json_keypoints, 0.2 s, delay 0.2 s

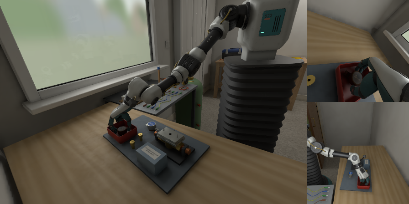R 478 -662 38, -1 0 -100, 31 -95 0, 46, tips 15 16 124, 24 76 125, 7 77 126, -10 42 58, -22 41 53. Base. Camera 962 -325 412, -87 -30 -40, -29 95 -8
{"arm": {"points": [478.2, -661.8, 158.1, 467.4, -630.4, 38.2, 487.6, -693.1, 38.1], "thumb": [15.2, 15.6, 124.2], "index": [24.3, 76.4, 125.4], "middle": [6.6, 76.6, 125.5], "ring": [-10.0, 42.1, 57.9], "little": [-22.0, 41.2, 52.6]}, "base": [0.0, 0.0, 0.000]}

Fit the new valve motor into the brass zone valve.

{"arm": {"points": [475.8, -659.4, 193.5, 462.4, -622.9, 73.6, 489.6, -694.9, 73.4], "thumb": [15.2, 10.3, 124.2], "index": [23.3, 83.5, 125.4], "middle": [6.6, 83.0, 125.5], "ring": [-9.9, 41.4, 63.8], "little": [-21.7, 39.8, 58.0]}, "base": [0.1, -0.1, 0.000]}
